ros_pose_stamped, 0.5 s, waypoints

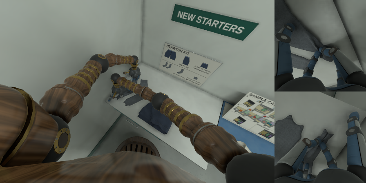R 583 278 819, 0 0 -100, 78 62 0, 0, tips 0 -9 179, 124 0 174, -1 10 179, -116 0 177. L 823 170 820, 0 -1 -100, 25 97 0, 0, tips 0 8 179, 115 0 177, 0 -10 179, -116 0 177. Base. Head 10 58. Camera 105 14 1736, 52 9 -85, 18 -98 0
right_pose: {position: {x: 0.5828, y: 0.2784, z: 0.8194}, orientation: {x: -0.434, y: -0.901, z: -0.001, w: 0.003}}
right_gripper: {position: 0.0000}
right_thumb: {thumb_x: 0.0000, thumb_y: -0.0088, thumb_z: 0.1790}
right_index: {index_x: 0.1245, index_y: 0.0001, index_z: 0.1739}
right_middle: {middle_x: -0.0005, middle_y: 0.0100, middle_z: 0.1789}
right_ring: {ring_x: -0.1158, ring_y: 0.0000, ring_z: 0.1766}
left_pose: {position: {x: 0.8232, y: 0.1699, z: 0.8199}, orientation: {x: 0.124, y: 0.992, z: -0.003, w: 0.001}}
left_gripper: {position: 0.0000}
left_thumb: {thumb_x: 0.0000, thumb_y: 0.0081, thumb_z: 0.1793}
left_index: {index_x: 0.1154, index_y: 0.0000, index_z: 0.1770}
left_middle: {middle_x: -0.0002, middle_y: -0.0105, middle_z: 0.1793}
left_ring: {ring_x: -0.1156, ring_y: 0.0000, ring_z: 0.1770}
base: {forward: 0.0000, left: 0.0000, turn_left: 0.000}
head: {pan: 0.176, tilt: 1.014}

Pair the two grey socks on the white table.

right_pose: {position: {x: 0.5827, y: 0.2775, z: 0.8278}, orientation: {x: -0.434, y: -0.901, z: 0.000, w: 0.004}}
right_thumb: {thumb_x: 0.0000, thumb_y: 0.0216, thumb_z: 0.1563}
right_index: {index_x: 0.1295, index_y: 0.0000, index_z: 0.1705}
right_middle: {middle_x: 0.0004, middle_y: -0.0319, middle_z: 0.1441}
right_ring: {ring_x: -0.1160, ring_y: 0.0000, ring_z: 0.1763}
left_pose: {position: {x: 0.8225, y: 0.1697, z: 0.8296}, orientation: {x: 0.124, y: 0.992, z: -0.002, w: 0.000}}
left_thumb: {thumb_x: 0.0000, thumb_y: -0.0232, thumb_z: 0.1565}
left_index: {index_x: 0.1153, index_y: 0.0000, index_z: 0.1771}
left_middle: {middle_x: -0.0002, middle_y: 0.0324, middle_z: 0.1444}
left_ring: {ring_x: -0.1152, ring_y: 0.0000, ring_z: 0.1772}
base: {forward: -0.0001, left: 0.0001, turn_left: 0.000}
head: {pan: 0.173, tilt: 1.014}
